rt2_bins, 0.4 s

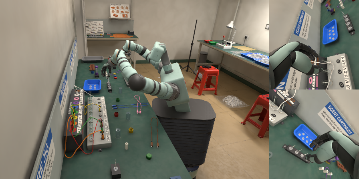R 560 -156 224, 0 0 -100, 99 17 0, 21, tips 13 22 105, 20 56 105, 6 56 105. L 586 132 246, 17 10 -98, -80 59 -7, 27, tips 13 -20 105, 20 -59 106, 5 -59 105. Base. Camera 295 1303 747, 6 -89 -45, -99 -10 5

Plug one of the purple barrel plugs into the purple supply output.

0 128 128 128 128 128 128 187 128 128 128 128 128 128 128 128 128 128 128 128 128 128 128 170 128 128 128 128 128 128 128 128 128 159 46 101
